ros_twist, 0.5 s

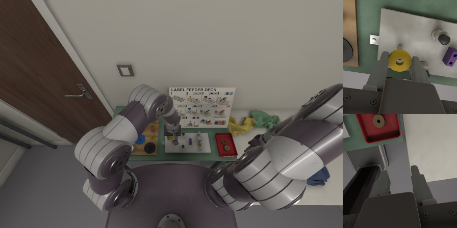R 225 -405 1044, 1 0 -100, 1 -100 0, 39. L 355 -7 938, 0 0 -100, 0 -100 0, 39. Base. Head 0 55. Camera 14 -2 1686, 57 0 -82, 0 -100 0

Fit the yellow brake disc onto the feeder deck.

right_twist: {linear: {x: 0.000, y: 0.000, z: 0.000}, angular: {x: 0.00, y: 0.00, z: 0.00}}
right_gripper: {position: 0.039}
left_twist: {linear: {x: -0.002, y: -0.002, z: -0.035}, angular: {x: 0.00, y: 0.00, z: 0.00}}
left_gripper: {position: 0.029}
cmd_vel: {linear: {x: 0.000, y: 0.000}, angular: {z: 0.000}}
head: {pan: 0.00, tilt: 0.00}
